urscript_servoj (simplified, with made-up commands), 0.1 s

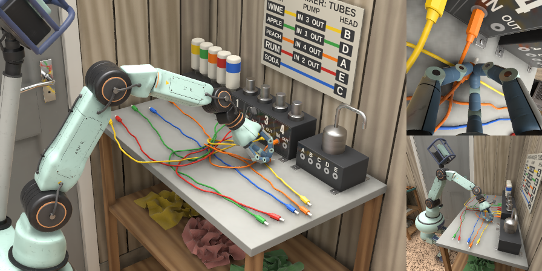R joints 8 13 89 -28 30 105, 651 -149 29, 54 -34 -77, -14 -94 31, 3, tips 0 -11 145, 6 3 144, -9 7 145. Torso joints 20. Base. Camera -453 -1343 975, 51 71 -48, 82 -58 1
servoj([0.1393, 0.2278, 1.5478, -0.4806, 0.5284, 1.8325])
rq_move(249)
set_thumb([0.000, -0.011, 0.145])
set_index([0.006, 0.003, 0.144])
set_middle([-0.009, 0.007, 0.145])
set_torso([0.020])
set_base([0.000, 0.000, 0.0000])

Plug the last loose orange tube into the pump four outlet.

servoj([0.1387, 0.2298, 1.5509, -0.4872, 0.5245, 1.8394])
rq_move(255)
set_thumb([0.000, -0.010, 0.145])
set_index([0.005, 0.003, 0.144])
set_middle([-0.007, 0.004, 0.144])
